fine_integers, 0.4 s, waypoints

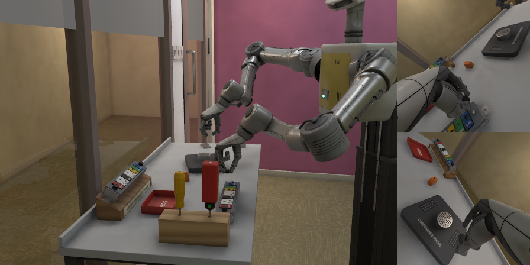R 534 -350 933, 3 -14 -99, 98 18 0, 8, tips 17 33 122, 19 68 124, 7 47 80, -11 43 71. L 544 32 887, 1 0 -100, -87 50 -1, 10, tips 17 -38 133, 26 -64 136, 6 -64 135, -11 -47 60. Base. Camera 879 1396 1325, -16 -96 -21, -99 17 -2
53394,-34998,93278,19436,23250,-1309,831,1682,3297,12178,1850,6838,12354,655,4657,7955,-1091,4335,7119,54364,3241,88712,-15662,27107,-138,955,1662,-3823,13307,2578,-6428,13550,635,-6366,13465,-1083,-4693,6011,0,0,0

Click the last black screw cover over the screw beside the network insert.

53426,-35016,93237,19432,23244,-1324,814,1693,3282,12178,1840,6833,12347,651,4663,7970,-1091,4324,7108,52777,4603,87803,-15373,27361,-46,0,1612,-4922,13009,2395,-5752,13329,629,-5932,13270,-1082,-4628,6021,-3,-2,-3
